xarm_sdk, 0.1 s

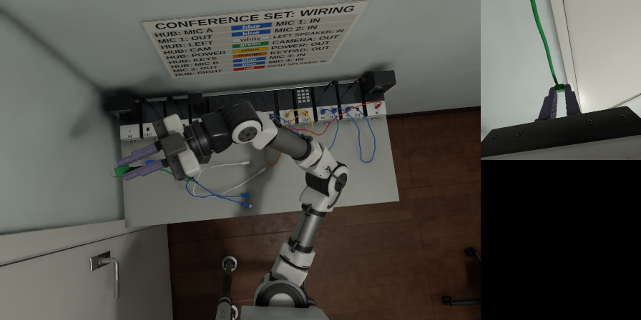R 546 317 719, -43 90 3, -90 -43 -1, 16. Base. Camera 489 109 1319, 13 1 -99, 4 -100 0
arm.set_servo_cartesian([545.6, 316.8, 719.2, -13.5, 88.4, 101.9])
arm.set_gripper_position(123)
base.move(0.0, 0.0, 0.0)

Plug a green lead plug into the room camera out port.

arm.set_servo_cartesian([546.4, 316.9, 728.8, -9.9, 88.2, 105.4])
arm.set_gripper_position(0)
base.move(0.2, 0.0, 0.0)
